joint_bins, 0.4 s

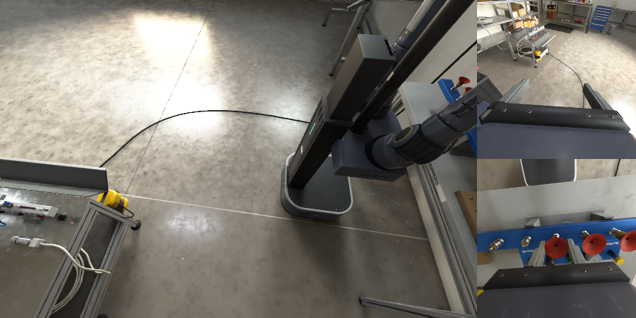R joints -59 35 -32 94 2 64 30, 405 12 126, 1 2 -100, 1 100 2, 43. L joints 113 -11 11 101 -58 89 -69, -169 476 296, -86 -32 -41, -35 94 0, 110. Torso joints 485. Base. Camera -504 -668 735, -7 49 -87, 99 14 0

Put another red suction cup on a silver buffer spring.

128 128 128 128 128 128 128 135 128 128 128 128 128 128 128 255 128 128 128 128
